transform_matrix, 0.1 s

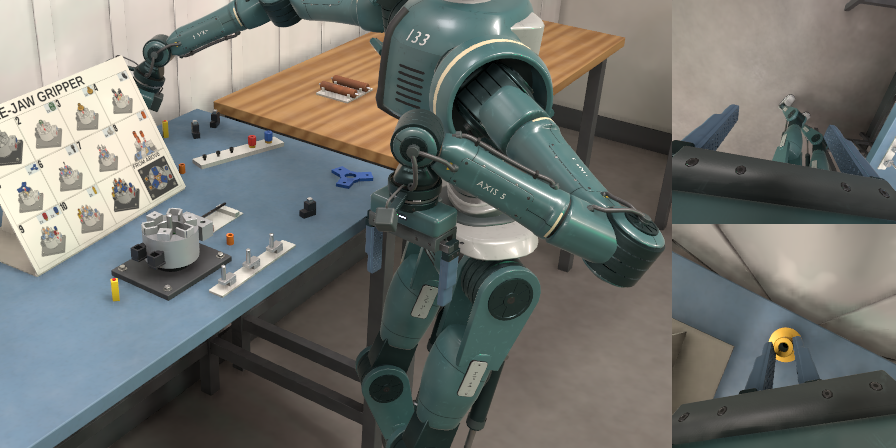R 577 -583 47, 40 -6 -91, -15 -99 0, 24. L 232 420 238, -1 -1 -100, 58 -82 0, 110. Base. Camera 603 1492 945, -21 -85 -48, -97 23 3
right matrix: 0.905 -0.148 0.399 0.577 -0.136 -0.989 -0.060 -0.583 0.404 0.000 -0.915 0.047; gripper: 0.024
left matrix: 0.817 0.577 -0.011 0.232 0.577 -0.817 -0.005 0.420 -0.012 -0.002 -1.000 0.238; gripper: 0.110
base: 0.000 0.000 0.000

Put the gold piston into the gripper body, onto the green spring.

right matrix: 0.903 -0.149 0.403 0.577 -0.136 -0.989 -0.061 -0.583 0.408 0.001 -0.913 0.072; gripper: 0.019
